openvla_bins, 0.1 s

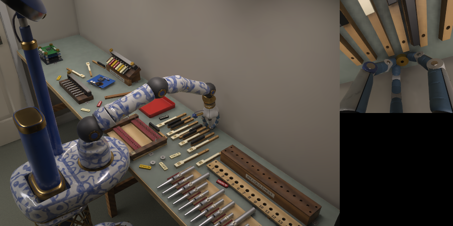R 230 75 1885, 15 76 63, 19 -65 74, 17, tips 0 -8 146, 28 17 148, -7 4 146. Base. Camera 1153, -2 -82 -57

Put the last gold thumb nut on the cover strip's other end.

128 128 128 128 128 128 3 128 128 128 128 128 128 128 128 128 128 128 128
